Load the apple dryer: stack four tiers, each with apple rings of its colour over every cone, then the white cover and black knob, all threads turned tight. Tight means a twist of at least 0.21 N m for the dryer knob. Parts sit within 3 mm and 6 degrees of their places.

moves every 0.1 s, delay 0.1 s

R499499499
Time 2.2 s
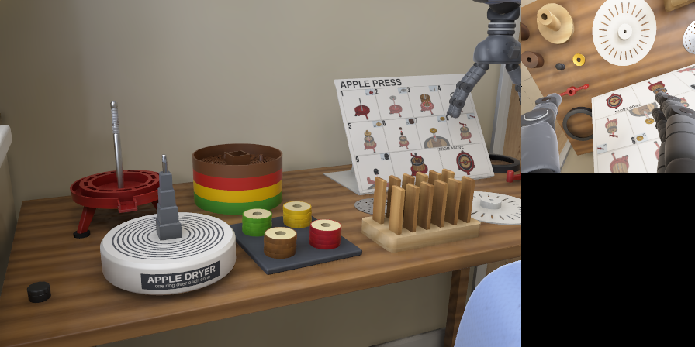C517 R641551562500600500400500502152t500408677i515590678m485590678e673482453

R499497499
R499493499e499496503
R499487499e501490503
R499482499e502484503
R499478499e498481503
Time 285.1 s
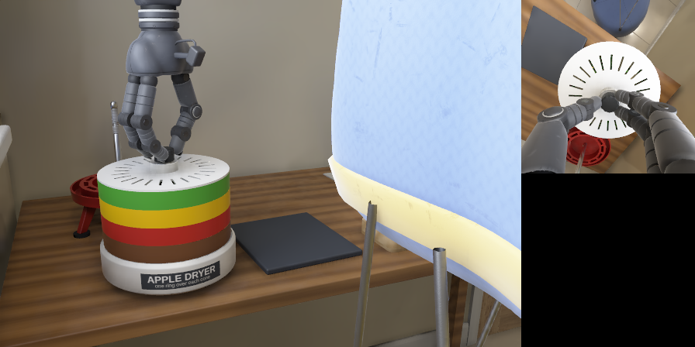C517 R461547446499600499429499430020t500478677i515520678m485522678e549412490

R498499498501551501500
R498499498500550501500e503517506
R498498498500549500500
R498499498500549500500
R498499498500545500500e502515505
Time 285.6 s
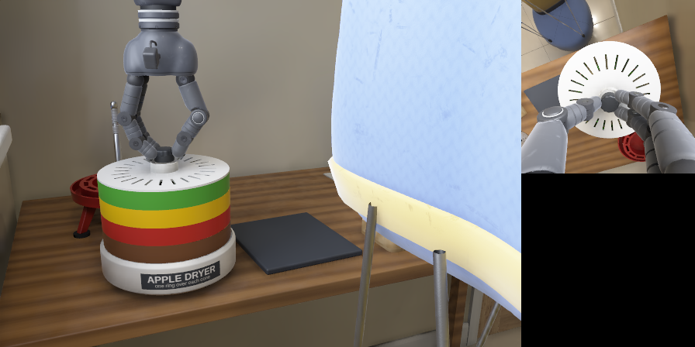C517 R461547446499600500401499513020t500478677i515520678m485522678e551421493

R499498499501528500500
R499499499501510500500
hold
hold
Rt500511496i500493497m500492497
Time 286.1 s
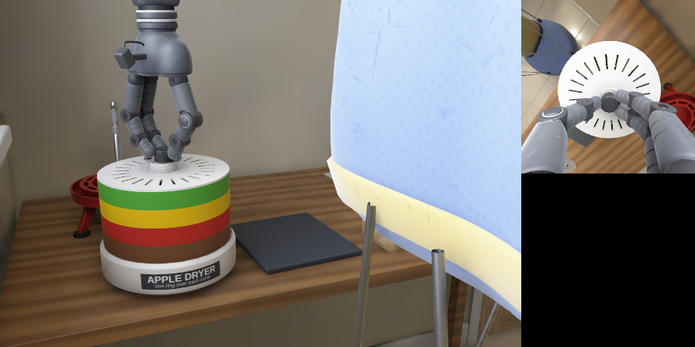C517 R461547445499600500415499553020t500478677i515520678m485522678e551425494

Rt500503499i500498499m500498499
Rt500499500i500501500m500501500
Rt500498500i500502500m500502500
Rt500497500i500504500m500503500
Rt500496500i500505500m500505500
Rt500495499i500506500
Rt500497500
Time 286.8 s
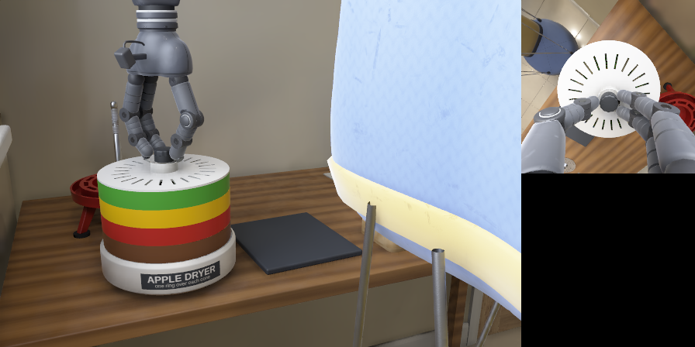C517 R461547446499600501415499553030t500473677i515525678m485526678e551425494

hold
hold
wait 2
R500498499500495500500
R500498499500478500500
R500499499500461500500e499490497
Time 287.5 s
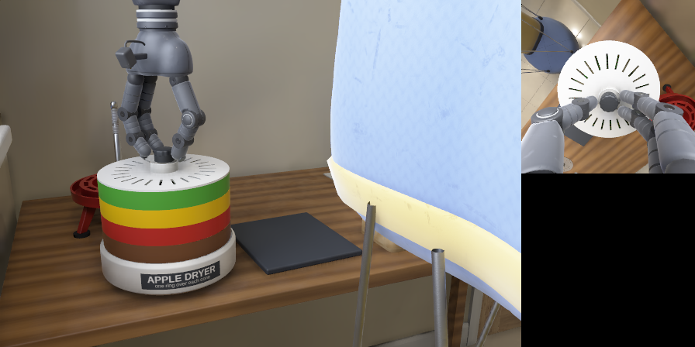C517 R461547446499600500412499547035t500471677i515528678m485528678e551425494

R500500499500453500500
R499499500500451500500e498485495
R500499500500451500500
R499498500500451500500e496485493
R499499499500450500500
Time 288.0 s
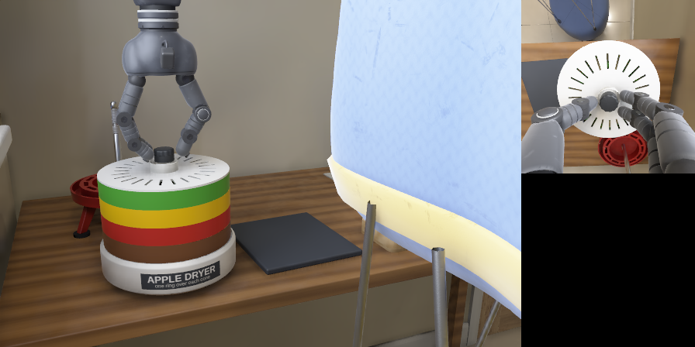C517 R461547446498600499407498465035t500471677i515528678m485528678e550417492

R499499499500450500500e494484491
R499499499500449500500
R499498500500449500500e494482490
R499498500500449500500
R499499499501449500500e491482487
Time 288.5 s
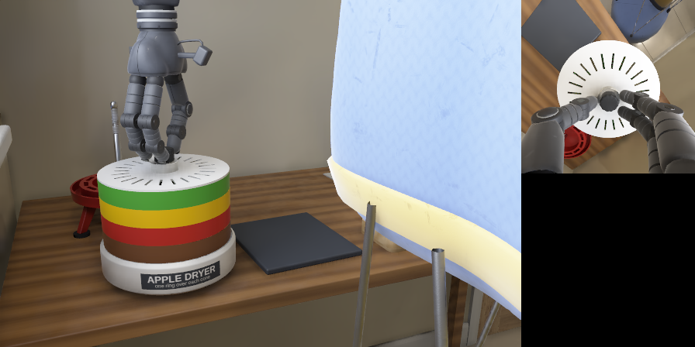C517 R460547447499600499472499404035t500471677i515528678m485528678e548408487

R498499498501448500500
R498499498500448500500e491482486
R498499498500449499500
R499499498500449500500
R499498498500448500500e492482485
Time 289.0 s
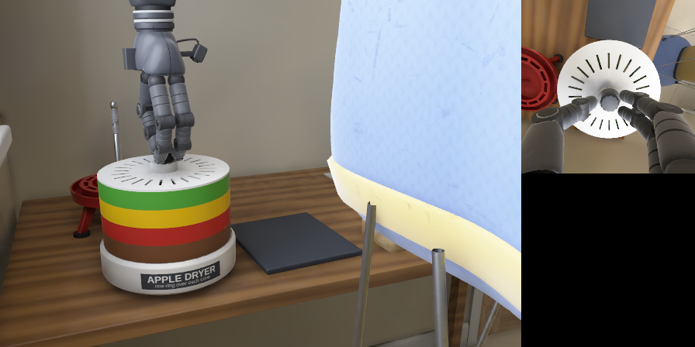C517 R459547446500600499561499421035t500471677i515528678m485528678e543397480

R500499498500447500500
R499498497500447500500e489481481
R499499498500446500500
R499499498500446500500
R500499498500447500500e489483479
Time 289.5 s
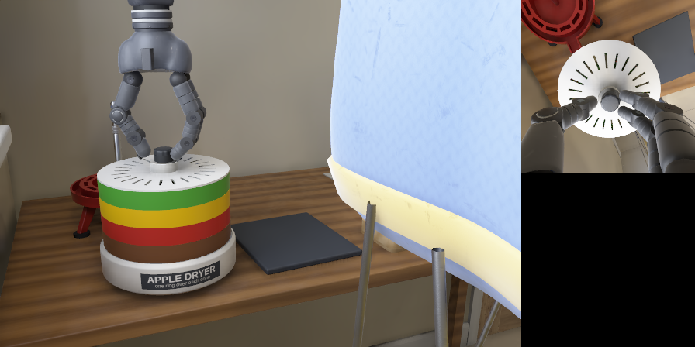C517 R459547446500600500600500506035t500471677i515528678m485528678e538387470

R500499497500447500500
R500498498500446500500
R501499498500446500500e489485478
R501499498500446500500
R501498498500447500500
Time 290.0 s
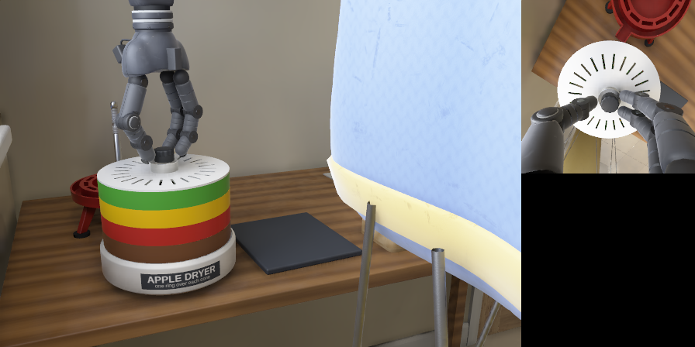C517 R460547445500600501551499586035t500471677i515528678m485528678e533377459

R501499499500447500500e489488477
R501499499500446500500
R501499499500458500500
R501498499500479500500
hold
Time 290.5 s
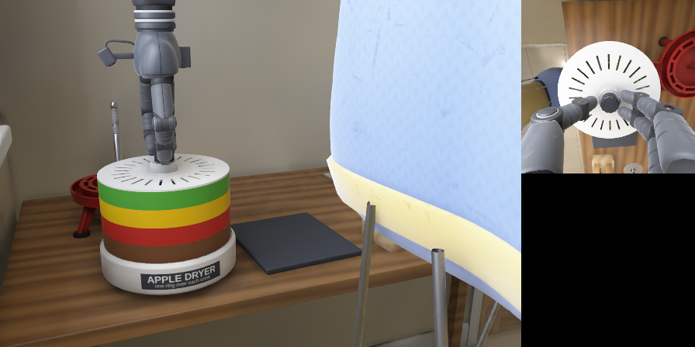C517 R460547445499600501469499595035t500471677i515528678m485528678e528370446

R500499499
hold
Rt500506500i500496500m500495500
hold
Rt500506500i500496500m500495500
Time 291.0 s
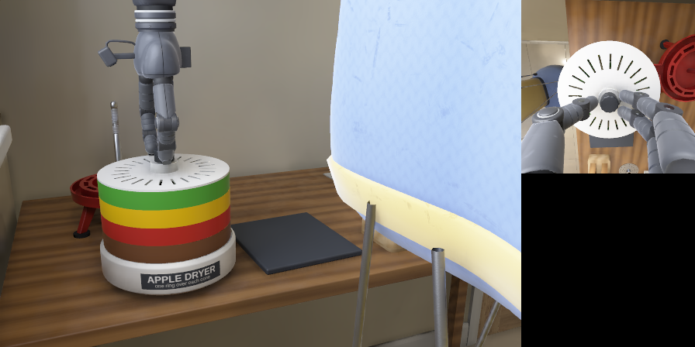C517 R460547445499600501467499595031t500473677i515527678m485526678e528370446

Rt500506500i500496500m500495500
Rt500501500i500496500m500499500
Ri500496500
Ri500496500
Rt500505498i500499499m500497499
Rt500513496i500494498m500491498
Rt500516494i500492497m500489496
R499499499500510500500i500491497e507511518
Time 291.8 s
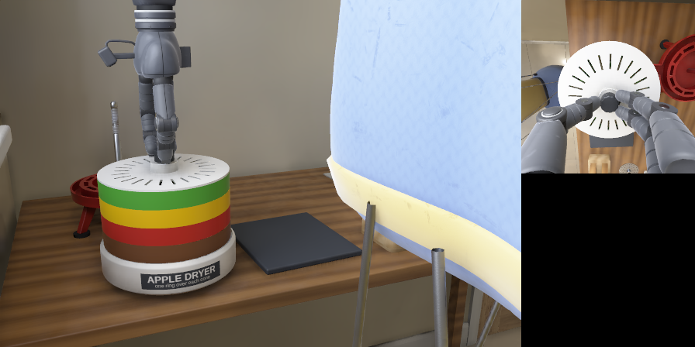C517 R460547445499600501467499595023t500477677i515521678m485523678e528370446

R499499499500529500500m500489496e519528547
R499499500500545500500t500515495i500490497m500488496e521533551
R499499500500552500500t500516494i500489496m500486495
R499499499501554500500t500518493i500488496m500485495
R499499499501554500500t500519492
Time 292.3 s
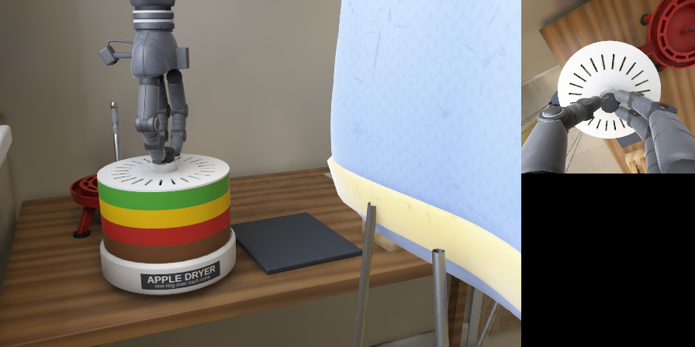C517 R460547445500600500522500598021t500478677i515520677m485523678e535380462

R499499499500554500500e508521522
R499499499500554500500m500485495
R499499499500554500500
R500499499500553500500e508522519
R500500499500552500500
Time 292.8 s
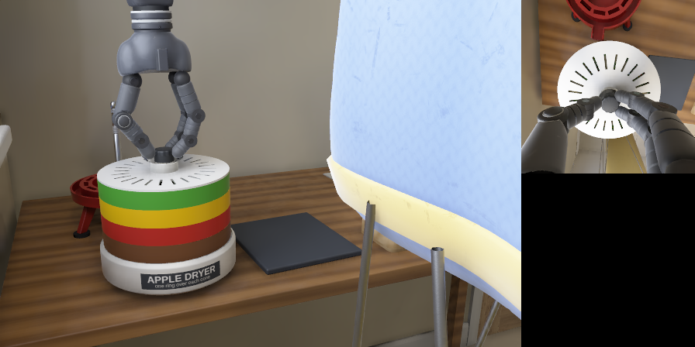C517 R459547446501600500593499536020t500479676i515520677m485523678e540390474

R500500498501552500500
R500499498501552500500e508523517
R500500498500551501500
R500500498500551501500e508520514
R500500498500552500500
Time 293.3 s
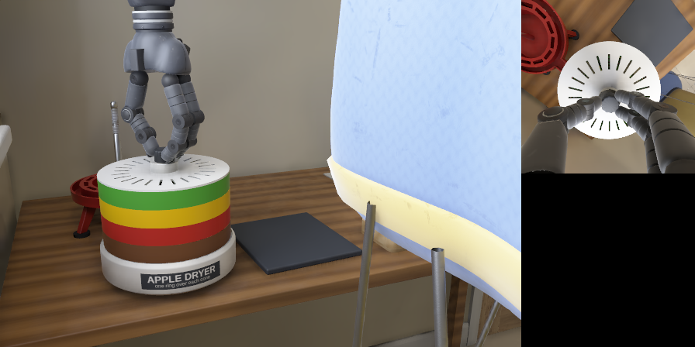C517 R460547447500600500584500445020t500479676i515520677m485523678e544401482

R499500498500552500500
R499500498500551500500e507523513
R499500497500551501500
R499500497500549501500e506519510
R498500498500533500500
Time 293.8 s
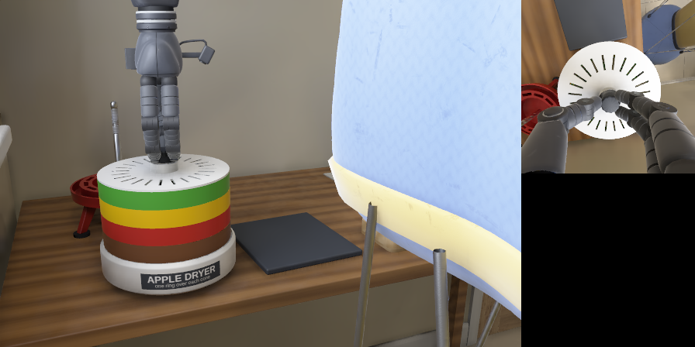C517 R460547447500600499505499400020t500479676i515520677m485523678e548412489

hold
R497500498501502500500
hold
hold
R498500498500515501500
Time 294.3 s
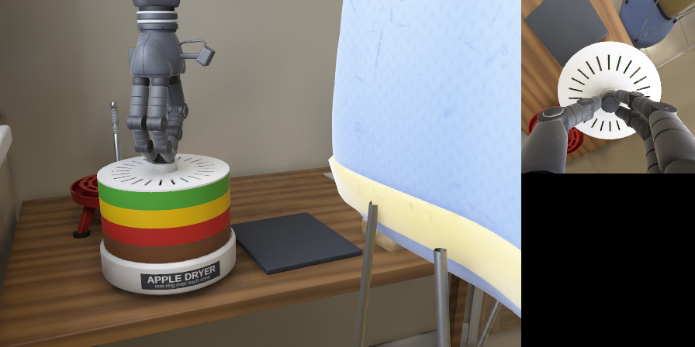C517 R461547447500600499476499403020t500479676i515520677m485523678e549414490

R498500498500531501500
R498500498500538500500
R498500498500536500500e501513504
R497500498501523500500
R497500498501509500500
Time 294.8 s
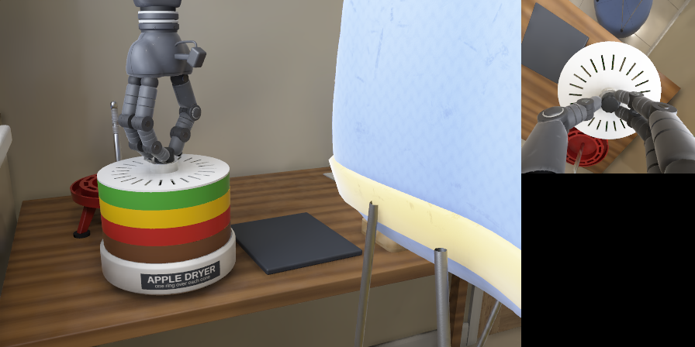C517 R461547446499600499434499425020t500479676i515520677m485522678e551420493

R497500499
hold
R498500499500502501500
R498500499500509501500
R498500499500517500500
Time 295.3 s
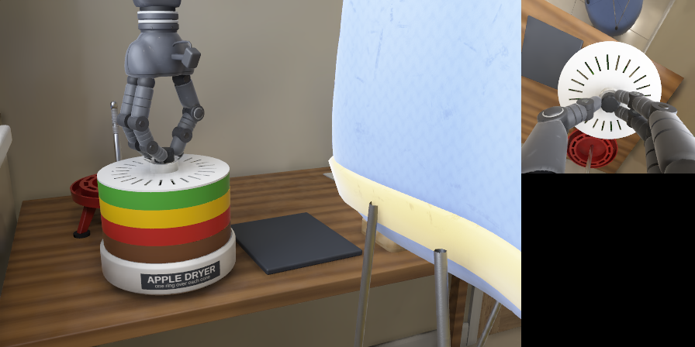C517 R461548446499600499428499431020t500479676i515520677m485522678e551420493

R498500499500521500500
R498500499500520500500
R498500499501513500500
R497500500501506500500
hold
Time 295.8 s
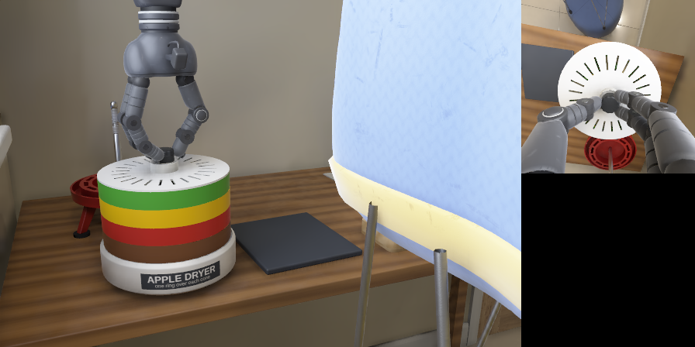C517 R461548446499600499411499454019t500479676i515519677m485522678e551424494

hold
Rt500509497i500495498m500492498
Rt500499500i500499500m500499500
Rt500499500i500502500m500501500
Rt500498500i500503500m500503500
R499500500t500498500i500504500m500504500
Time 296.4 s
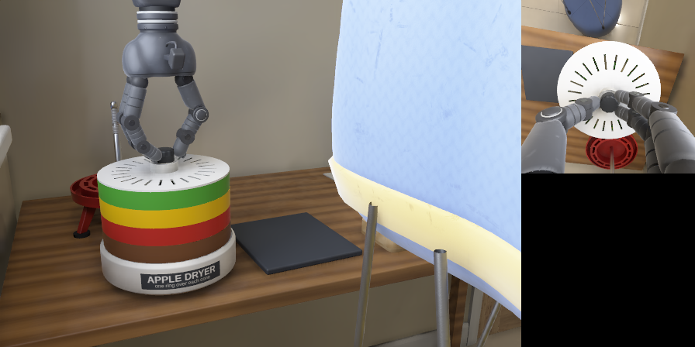C517 R461548446499600500410499456024t500476677i515521677m485523678e551424494

Rt500492500i500508500m500508500
Rt500482499i500519500m500516500
Rt500479499i500525500m500520500
Rt500485500i500518501m500515500
Ri500508500
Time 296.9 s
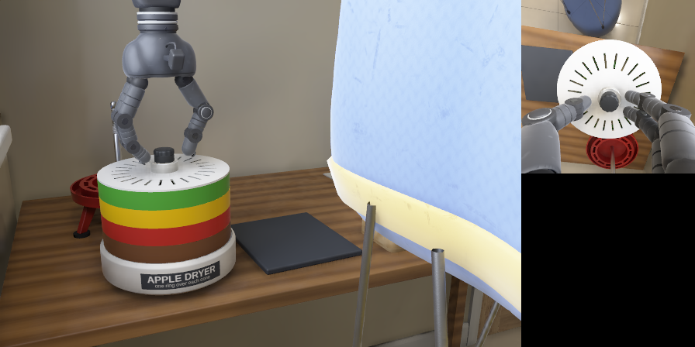C517 R461548446499600500410499456062t500457676i515541678m485541678e551424494

hold
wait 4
R499498498
R500493498
R500483498e503485498
R501471497e504463492
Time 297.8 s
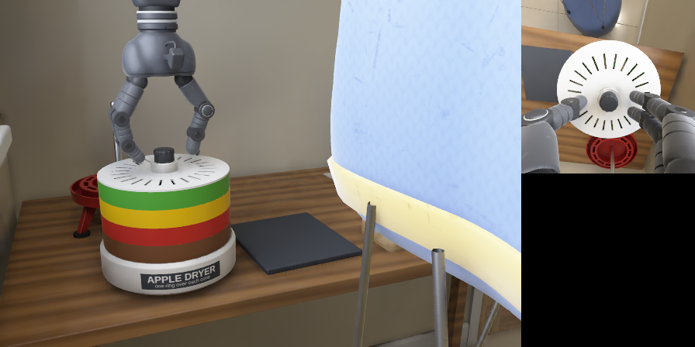C517 R461547446499600500410499456070t500453677i515545678m485545678e551423494

R502459494e505455489
R504452490500500500500e510462492
R506451487e512469494
R507458486e510475495
R506469488
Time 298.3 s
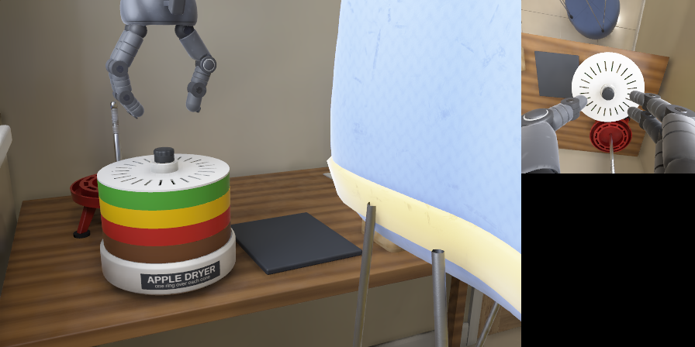C517 R462527443498600500410498456070t500453677i515545678m485545678e555404489

R503482491
R501492495
hold
hold
hold
